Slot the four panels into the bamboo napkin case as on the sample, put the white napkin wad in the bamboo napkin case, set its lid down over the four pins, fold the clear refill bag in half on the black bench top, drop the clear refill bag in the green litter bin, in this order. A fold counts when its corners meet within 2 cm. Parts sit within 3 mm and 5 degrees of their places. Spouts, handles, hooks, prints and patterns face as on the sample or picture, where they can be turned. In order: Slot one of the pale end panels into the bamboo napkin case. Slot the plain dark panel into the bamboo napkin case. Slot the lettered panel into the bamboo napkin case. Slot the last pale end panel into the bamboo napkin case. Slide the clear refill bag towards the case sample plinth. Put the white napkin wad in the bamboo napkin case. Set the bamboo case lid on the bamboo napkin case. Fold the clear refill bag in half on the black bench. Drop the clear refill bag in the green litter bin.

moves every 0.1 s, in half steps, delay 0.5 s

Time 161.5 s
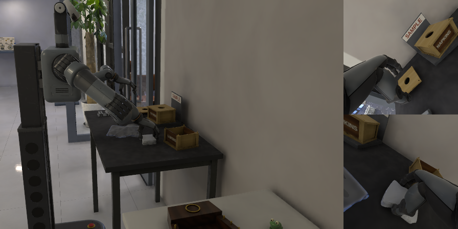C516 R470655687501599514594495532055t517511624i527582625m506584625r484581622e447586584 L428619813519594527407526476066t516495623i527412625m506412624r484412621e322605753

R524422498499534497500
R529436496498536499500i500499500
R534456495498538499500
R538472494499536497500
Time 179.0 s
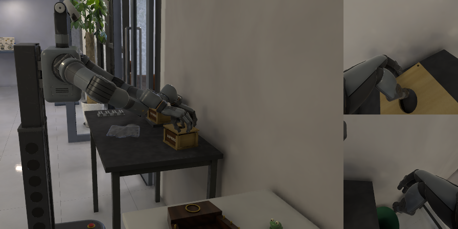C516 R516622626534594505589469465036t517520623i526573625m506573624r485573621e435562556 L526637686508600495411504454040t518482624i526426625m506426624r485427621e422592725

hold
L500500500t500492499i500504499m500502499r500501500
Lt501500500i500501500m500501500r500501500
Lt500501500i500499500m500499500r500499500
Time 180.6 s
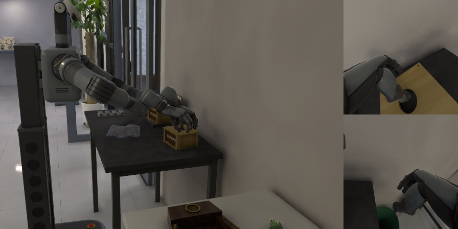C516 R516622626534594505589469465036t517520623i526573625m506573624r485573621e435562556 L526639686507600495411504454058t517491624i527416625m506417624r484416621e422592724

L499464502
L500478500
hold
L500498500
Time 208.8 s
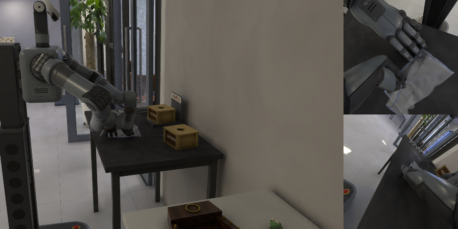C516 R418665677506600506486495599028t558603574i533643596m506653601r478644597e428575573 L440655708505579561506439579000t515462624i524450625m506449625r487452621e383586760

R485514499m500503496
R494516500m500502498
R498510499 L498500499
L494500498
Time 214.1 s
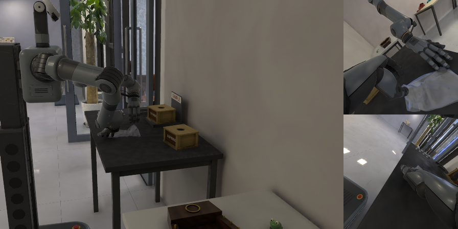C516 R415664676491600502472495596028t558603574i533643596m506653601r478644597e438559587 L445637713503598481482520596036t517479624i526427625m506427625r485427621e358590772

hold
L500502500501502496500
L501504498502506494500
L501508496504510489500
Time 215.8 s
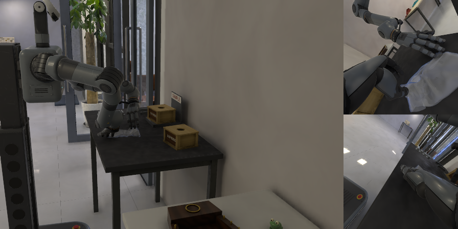C516 R415664676491600502472495596028t558603574i533643596m506653601r478644597e438559587 L447646711520596479503521598036t517479624i526427625m506427625r485427621e358595768

Lt500495500i500505500m500506500r500505500
Lt500496500i500505500m500506500r500505500
Lt500496500i500505500m500506500r500505500
Lt500496500i500505500m500506500r500506500
Lt500496500i500505500m500506500r500506500
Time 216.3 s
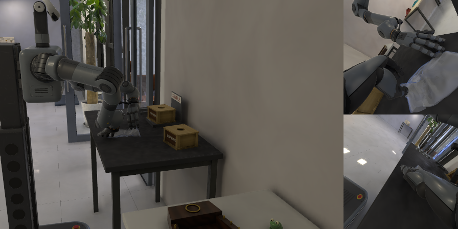C516 R415664676491600502472495596028t558603574i533643596m506653601r478644597e438559587 L447646711520596479502521598030t517476624i526429625m506430625r485429621e358595768

Lt500496500i500505500m500506500r501506500
Lt500496500i499505500m500506500r501506500
Lt500495500i499505500m500506500r501506500
Lt500495500i499506500r501506500
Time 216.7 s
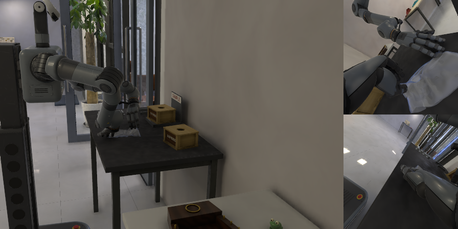C516 R415664676491600502472495596028t558603574i533643596m506653601r478644597e438559587 L447646711520596479502521598018t517471624i525435625m506437625r486435621e358595768

Lt500495500i499506500m500506499r501506500
Lt500495500i499506500r501506500
Lt500495500i499506499
Lt500494500
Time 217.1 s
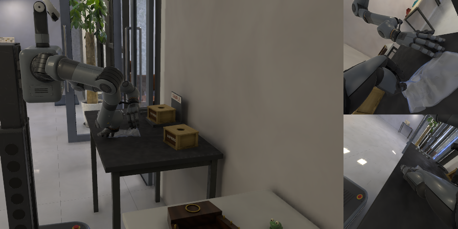C516 R415664676491600502472495596028t558603574i533643596m506653601r478644597e438559587 L447646711520596479502521598005t517465624i525442625m506445625r487443621e358595768

Li500504499m500501499
Lt501492497i499506498m500503499
Lt501487495i499509497m500505498
Lt502484494i499510496m500506497
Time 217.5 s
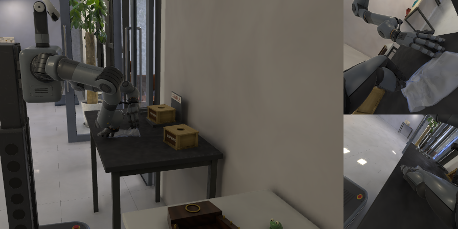C516 R415664676491600502472495596028t558603574i533643596m506653601r478644597e438559587 L447646711520596479502521598000t517462624i524447626m506450625r487451622e358595768

Lm500505498
Lt502484495
hold
hold
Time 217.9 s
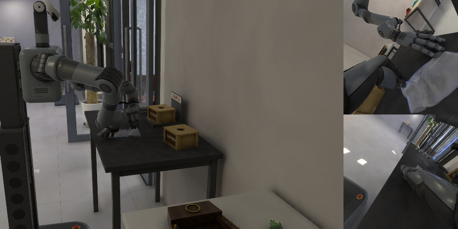C516 R415664676491600502472495596028t558603574i533643596m506653601r478644597e438559587 L447646711520596479502521598000t516462625i524448625m506450625r487452621e358595768

L503500499504498501500
L503502497507496505500
L506502494512492508500
L509502493517488512500
L512502491521486514500
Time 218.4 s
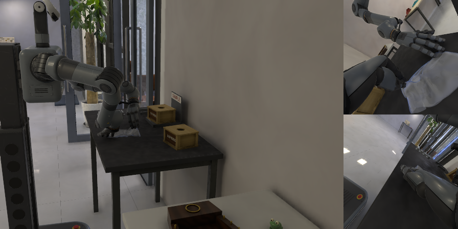C516 R415664676491600502472495596028t558603574i533643596m506653601r478644597e438559587 L447646711520596479502521598000t516461625i524449625m506451625r487452621e358595768

Rm500496505 L512502491521486514500
L512502491520486516500
L512504491522486516500
L512504491522486514500
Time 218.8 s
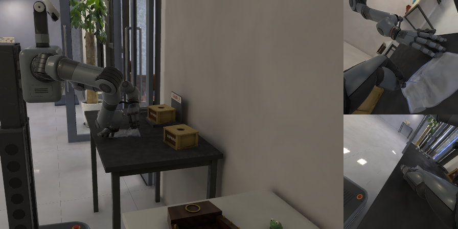C516 R415664676491600502472495596028t558603574i533643596m506653601r478644597e438559587 L448646711517597485499516599000t516461625i524449625m506451625r487452621e359594768

L512504491522486514500
L512504491522484514500
L512504491521486514500
L509506493519488513500
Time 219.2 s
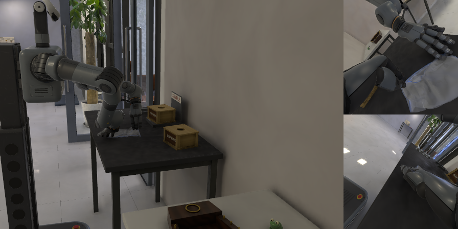C516 R415664676491600502472495596028t558603574i533643596m506653601r478644597e438559586 L450647709505600503486498599000t516461625i524449625m506451625r487452621e368592766

L508508494517488512500
Rm500495505 L506510496515490512500
L505510498514490509500
L503510497512492508500
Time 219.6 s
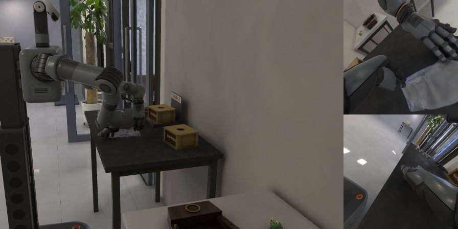C516 R415664676491600502472495596028t558603574i533643596m506653601r478644597e438559586 L452648708493598519476479595000t516461625i524449625m506451625r487452621e376591762

L504512495512492508500
L506512496514492509500
L505510498514492509500
L503512497512492508500
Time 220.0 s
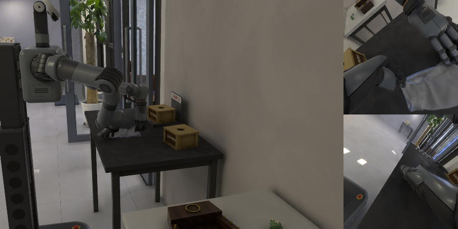C516 R415664676491600502472495596028t558603574i533643596m506653601r478644597e438559586 L453650707482594529472467590000t516461625i524449625m506451626r487452621e381590759

L504512495512492508500
L503510497510492508500
L503506497507494505500
L502504501
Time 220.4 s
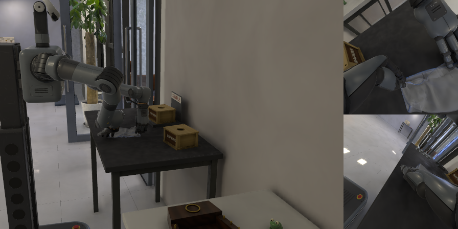C516 R415664676491600502472495596028t558603574i533643596m506653601r478644597e438559587 L454652706473589537468455584000t516461625i524449625m506451626r487452621e387590753

L500502500502500501500
hold
L500500500
hold
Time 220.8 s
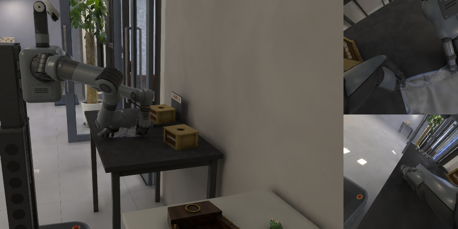C516 R415664676491600502472495596028t558603574i533643596m506653601r478644597e438559587 L455654706466584542467447578000t516461625i524449625m506451626r487452621e390590750

R500502500
R500494500 L499500504
R501488498497500497500 L499502508
R516486491501502492500 L500504506
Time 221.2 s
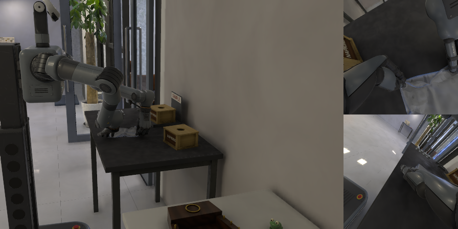C516 R415664676491600502472495596028t558603574i533643596m506653601r478644597e438559587 L455655706464583543466446577000t516461625i524449625m506451626r487452621e390590749

R529488485501504490500m499500500 L499504504
R533500484501506490500m500503496
R527510489503504492500m500504496 L500502500
R515516493501502496500
R506516500m500502498
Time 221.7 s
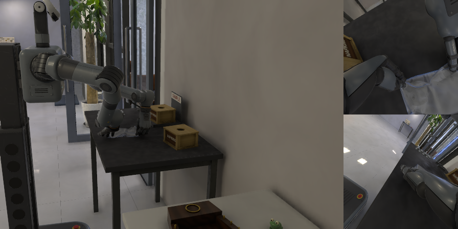C516 R416663676492600502472496596026t558603574i533643596m506649606r478644597e437558584 L455655707464583543466446577000t516461625i524449625m506451626r487452621e390590750

R499510502
hold
R498502499
R496502501m500499502
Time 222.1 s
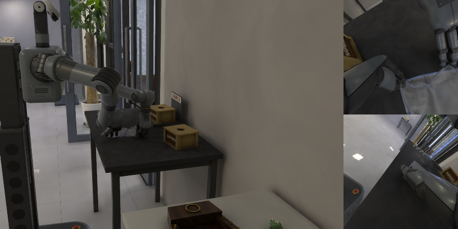C516 R423663672499600503475496597028t558603574i533643596m506652602r478644597e435560580 L455656707464583543466446577000t516461625i524449625m506451626r487452621e390590750

R491502501m500498502
R489500502
R488500504m500499500
R488502504m500498502
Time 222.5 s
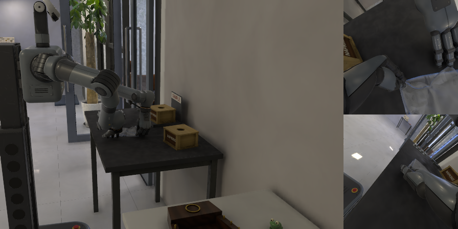C516 R423665673499600504475496597029t558603574i533643596m506654600r478644597e435561580 L455656707464583543466446577000t516461625i524449625m506451626r487452621e390590750

R488502504m500498503
R489500502
R490500503
R493502502m500497503
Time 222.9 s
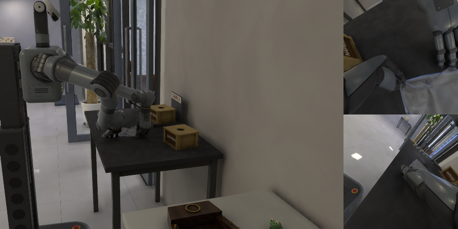C516 R421665673499600504475496597029t558603574i533643596m506654600r478644597e435562579 L455656707464583543466446577000t516461625i524449625m506451626r487452621e390590750

hold
Rm500497503
hold
Rm500497504
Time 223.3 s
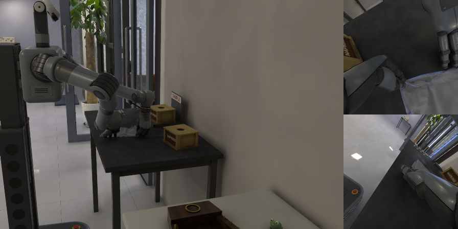C516 R419665674499600504475496597029t558603574i533643596m506654600r478644597e434564579 L455656707464583543466446577000t516461625i524449625m506451626r487452621e390590750

hold
L500498500496500499500t502490496i500504498m500501498r500497500e500496506
L501498498492502497500t501500498i500495500m500493499r499490500e496496511
L501498498489502494500t501508499i501488501m500489500r499487500
L500498500486502493500t501509500i501487500m500488500
L500498500482502491500m500491500r499493500
L500500500482502490500i500497499
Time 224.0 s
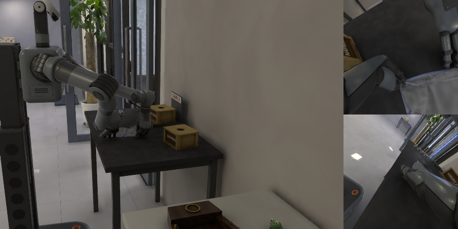C516 R418665674499600504475496597029t558603574i533643596m506654601r478644597e434565578 L455656707464583543466446577000t516461625i524449625m506451626r487452621e390590750

L500500500484502490500
L501500498484502492500
R500502500 L501498498482504491500
L500498500482504491500
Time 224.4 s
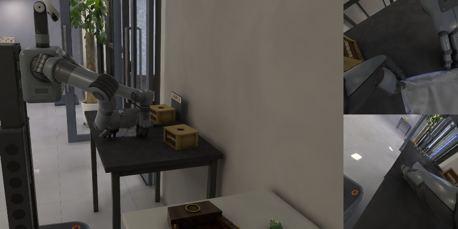C516 R418665674499600504475495597029t558603574i533643596m506653601r478644597e434565578 L455655707469588536465455582012t516467624i525438625m506440625r486440621e386590753

L500500500484502492500
Rm500497503 L500502500484502492500
L498500499484502490500
L498500499482502490500
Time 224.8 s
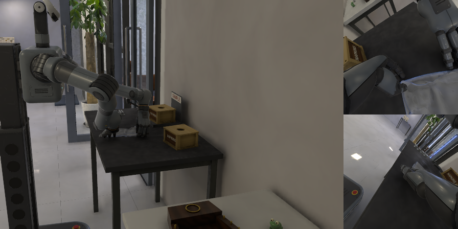C516 R418665674499600504475495597029t558603574i533643596m506653601r478644597e434565578 L455655706476594525464468588016t516470624i525437624m506437625r486437621e382592757

Rm500496503 L500502500482502490500
L500502500484502492500
L500502500486502493500
Rm500497504 L500502500486500493500
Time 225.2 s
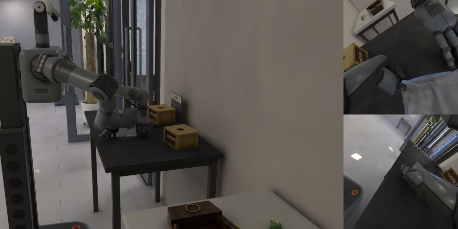C516 R418665674499600504475495597028t558603574i533643596m506653601r478644597e434565578 L456655705483598513465482592016t516470624i525437624m506437625r486437621e377594759

Rm500496505 L498502499486502493500
Rm500496505 L499502502487502493500
Rm500497504 L499502502489502494500
Rm500497504 L500502500491500495500
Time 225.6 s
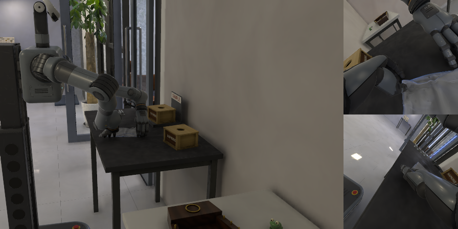C516 R418665674499600504475496597028t558603574i533643596m506653601r478644597e434565578 L456656705489599502465494593016t516470624i525437624m506437625r486437621e374595760

L500502500494500498500
hold
hold
R500490500
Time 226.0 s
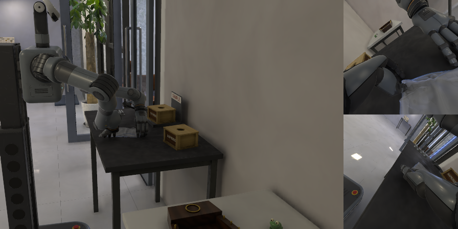C516 R418665674499600504475495597028t558603574i533643596m506652601r478644597e434565578 L456656705495600491466507594016t516470624i525437624m506437625r486437621e370598761

R499476504 Lt501500499
R500460523498506499500m500499500
R502452547498512499500m500502497
R501460575500520500500m500503496
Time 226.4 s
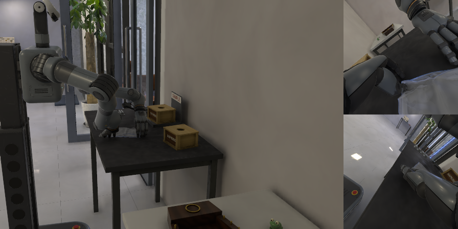C516 R418665674499600505475495597028t558603574i533643596m506653602r478644597e434565578 L456656705497599488467511594016t517469624i525437624m506437625r486437621e369598761

R501474594500524500500
R502500584500522500500e501556551 Lt500501501
R502526560501516498500e495554543
R502544530e487554525
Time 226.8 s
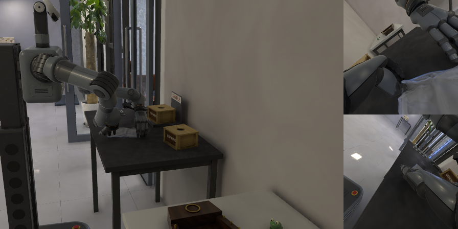C516 R418660676499600504477496597027t558603574i533643596m506650605r478644597e434563578 L456656705497599488467510594016t517469623i525437624m506437625r486437621e369598761

R499544508e486542510 Lt499501501
R501514498e494512498
R501480498e505486493
R501466498e507478492 Lt499501500
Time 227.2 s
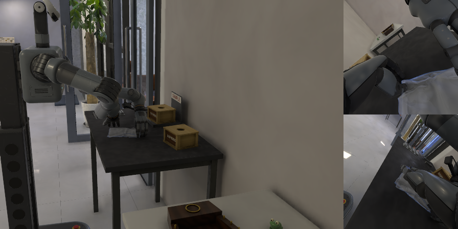C516 R418655693499600503492497600028t558603574i533643596m506652601r478644597e435571587 L456656705497599488467511594016t517469623i525437624m506437625r486437621e369598761

R501470498e507478492
R500482500e505486498
Re502494501
hold
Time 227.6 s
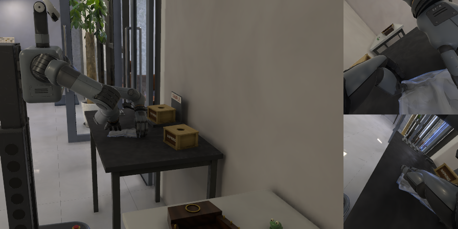C516 R418661697500600503495497600028t558603574i533643596m506652601r478644597e434577590 L456656705497599488467510594016t517469624i525437624m506437625r486437621e369598761

hold
R501490504 Lt500502500
R501480509
R498468518499496502500
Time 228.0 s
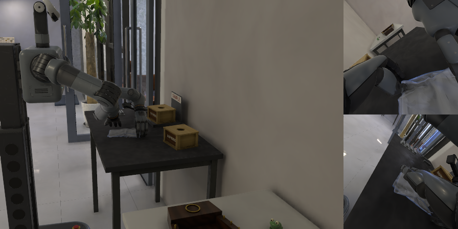C516 R418656697500600503495497600028t558603574i533643596m506652601r478644597e435574590 L456656705497599488467511594016t517469624i525437624m506437625r486437621e369598761

R495460526497488501500
R489468526497478501500
R482484521497472501500
R482494515496472501500
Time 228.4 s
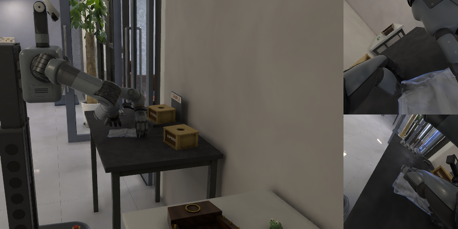C516 R419654697500600503495497600028t558603574i533643596m506652601r478644597e436572590 L456656705497599488467510594016t517470624i525437624m506437625r486437621e369598761

R485496512496476501500
R490496509497482501500
R494496506499490502500
R499498502500496500500
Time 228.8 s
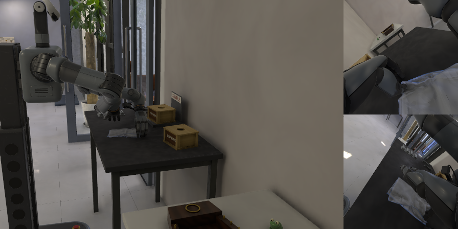C516 R417648702499600502486498599028t558603574i533643596m506652601r478644597e439564596 L456656705497599488467510594017t517470623i525437624m506437625r486437621e369598761

hold
hold
hold
Lt500501500
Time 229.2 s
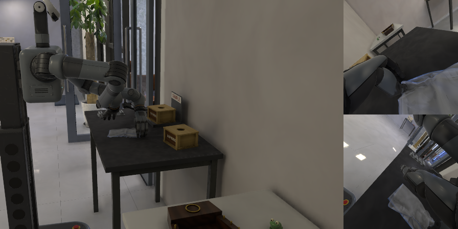C516 R414647704499600500469500595028t558603574i533643596m506652601r478644597e441554607 L456656705497599488467510594016t517470623i525437624m506437625r486437621e369598761

Rt510493504i499495506m500498503
Rt523469520i498487513m500488511r501495506
Rt515439538i497472523m500474519r502483515
Rt482415546i497470521m500463519r502479517
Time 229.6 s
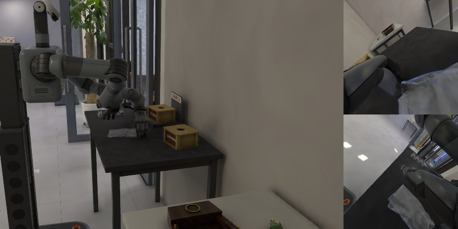C516 R414646704499600500467500594028t558603574i533643596m506652601r478644597e441552608 L456656705497599488467510594017t517470623i525437624m506437625r486437621e369598761

Rt444412532i498479513m500473511r503475515
Rt444439513m500480505r502479510 Lt499501501
Ri499495502
Rt486487496m500494501r501492503
Rt494502500i499495502m500495500r501494501
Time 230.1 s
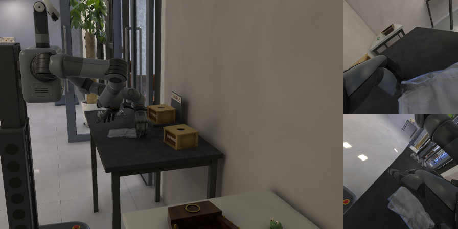C516 R414646704499600500467500594049t579564600i531624614m506634616r479634607e441552608 L456656705497599488467510594017t517470623i525437624m506437625r486437621e369598761

R500502500t497510501i499491502m500491500r501490501 Lt500501500
R500504500t498516501i499487501m500487500r501487500
R498506499t499514500i499487500m500487500r501488500
R500504500502500501500t500511500i499490500m500487501r501488500
